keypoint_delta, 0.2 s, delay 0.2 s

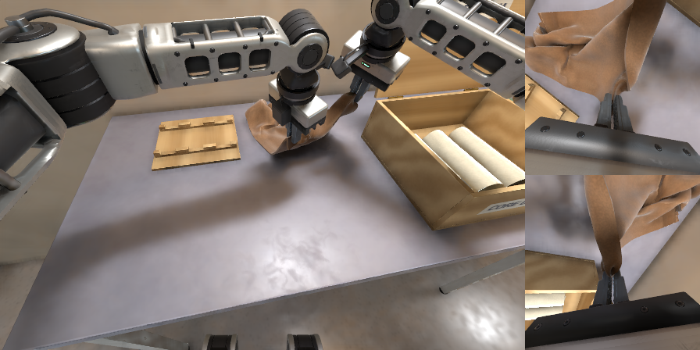R 218 256 475, 10 91 39, -71 -21 67, 5. L 70 306 387, 8 96 25, 58 16 -80, 6. Base. Head 0 49. Camera 398, 0 75 66, 100 0 0

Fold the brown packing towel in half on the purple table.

R517467475455498513467492509 L487454485476499517477488526 B500500500
